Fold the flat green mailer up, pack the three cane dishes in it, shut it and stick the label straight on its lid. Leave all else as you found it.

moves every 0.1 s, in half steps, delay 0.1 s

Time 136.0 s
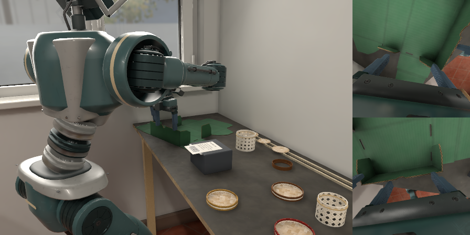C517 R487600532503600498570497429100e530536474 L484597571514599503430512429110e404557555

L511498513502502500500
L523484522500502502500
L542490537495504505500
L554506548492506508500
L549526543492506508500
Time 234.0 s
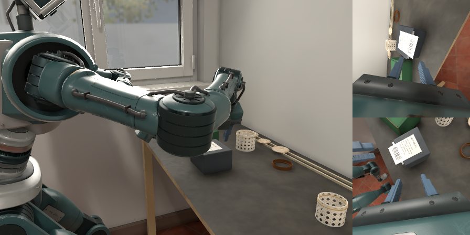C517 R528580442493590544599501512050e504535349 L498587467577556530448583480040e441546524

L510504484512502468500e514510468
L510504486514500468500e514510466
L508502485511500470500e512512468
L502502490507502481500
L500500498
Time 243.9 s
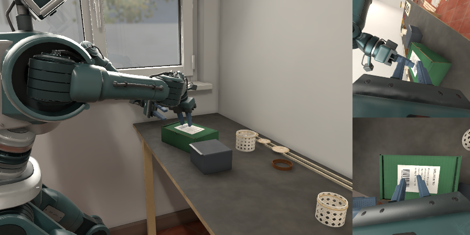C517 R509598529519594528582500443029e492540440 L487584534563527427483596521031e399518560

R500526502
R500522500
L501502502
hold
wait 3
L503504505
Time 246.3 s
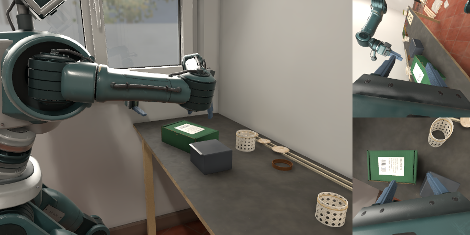C517 R524575495514594532582507444079e513533401 L467571526563527427482596520080e371512562

R536460418503500505500e512484418
R522478450501500504500e505488452
R508494483e501498488
hold
hold
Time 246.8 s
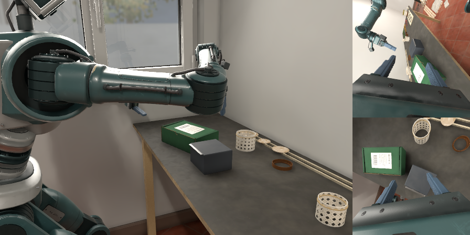C517 R530568481511593534582510444079e515531390 L467571526563526427483596520080e371512562

hold
hold
hold
L499500498
hold
hold
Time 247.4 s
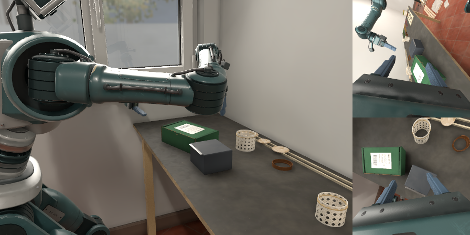C517 R530569481512594533582510444079e515531391 L467571525563527427483596520080e371512562

hold
hold
hold
hold
hold
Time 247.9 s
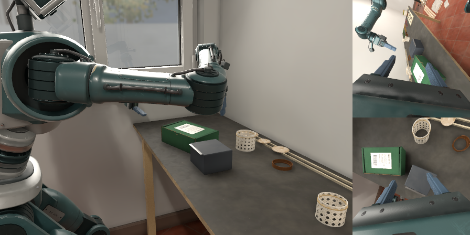C517 R530569482512594533582510444079e515531391 L467571525563527427483596520080e371512562

hold
hold
hold
hold
hold
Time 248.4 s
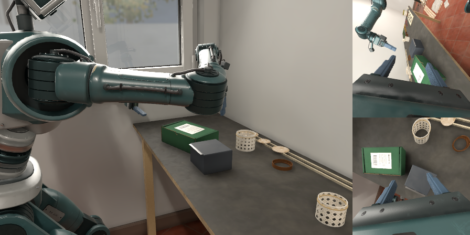C517 R530569482512594533582510444079e515531391 L467571525563527427483596520080e371512562

done
